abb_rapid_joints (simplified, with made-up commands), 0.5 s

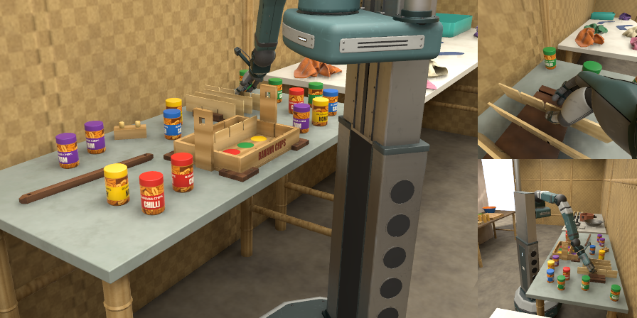R joints 90 84 69 -21 59, 94 -701 66, 51 -38 -77, -69 -72 -11, 25, tips 15 27 124, 21 67 125, 4 67 125. Torso joints 829. Base. Camera 543 1178 572, -21 -90 -37, -97 23 -1
MoveAbsJ [90.2,84.1,69.4,-20.6,59.0], v10, fine, tool0;
g_MoveTo 25.0;
Set_thumb [15.2,26.6,124.3];
Set_index [20.8,66.7,125.0];
Set_middle [4.2,66.6,125.1];
Set_torso [829.4];
Set_base [0.0,0.0,0.0];

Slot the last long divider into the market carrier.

MoveAbsJ [90.3,85.4,68.2,-20.7,59.0], v20, fine, tool0;
g_MoveTo 15.7;
Set_thumb [16.2,33.6,124.3];
Set_index [20.8,59.7,125.0];
Set_middle [4.2,59.6,125.1];
Set_base [0.3,0.0,0.0];
